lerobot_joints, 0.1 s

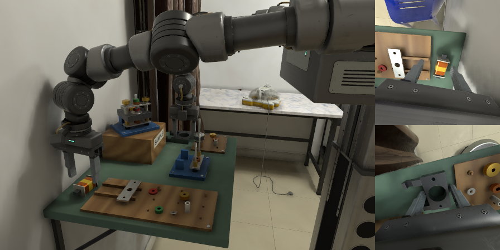R joints 89 24 -122 103 -59 -8 84, 471 -194 19, 0 0 -100, -99 10 0, 62. L joints 85 -1 -133 24 -64 35 20, 690 219 64, 0 1 -100, 97 -26 0, 66. Torso joints 807. Base. Camera 365 804 435, 9 -93 -35, -99 -10 2
{"right_j1.pos": 88.7, "right_j2.pos": 23.5, "right_j3.pos": -121.6, "right_j4.pos": 103.3, "right_j5.pos": -58.9, "right_j6.pos": -8.0, "right_j7.pos": 83.7, "right_grip.pos": 56, "left_j1.pos": 85.2, "left_j2.pos": -0.7, "left_j3.pos": -132.7, "left_j4.pos": 24.3, "left_j5.pos": -64.4, "left_j6.pos": 35.3, "left_j7.pos": 20.3, "left_grip.pos": 60, "t1.pos": 806.7, "forward.pos": 0.0, "left.pos": 0.0, "turn_left.pos": 0.0}

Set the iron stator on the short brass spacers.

{"right_j1.pos": 88.3, "right_j2.pos": 23.5, "right_j3.pos": -121.6, "right_j4.pos": 102.9, "right_j5.pos": -58.6, "right_j6.pos": -8.3, "right_j7.pos": 83.4, "right_grip.pos": 56, "left_j1.pos": 85.2, "left_j2.pos": -0.6, "left_j3.pos": -132.6, "left_j4.pos": 24.3, "left_j5.pos": -64.5, "left_j6.pos": 35.2, "left_j7.pos": 20.3, "left_grip.pos": 60, "t1.pos": 806.7, "forward.pos": 0.0, "left.pos": 0.0, "turn_left.pos": 0.0}
